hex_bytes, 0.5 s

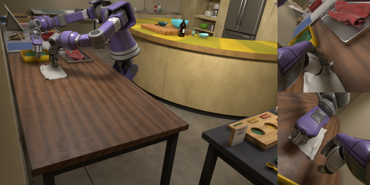R -663 455 1496, -9 98 -15, 51 -8 -86, 34, tips 15 22 124, 23 71 125, 6 72 125, -10 40 66. L -550 513 1507, -4 100 -2, 51 0 -86, 0, tips 15 -38 126, 25 -51 126, 7 -53 126, -10 -43 56. Base. Camera 1409, 3 41 91, 100 -8 0

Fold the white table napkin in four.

800800800800800800A448008008008008008008008008008008008007F78296E880B7D57FCFFF800800800800800800800800800800800800800800800
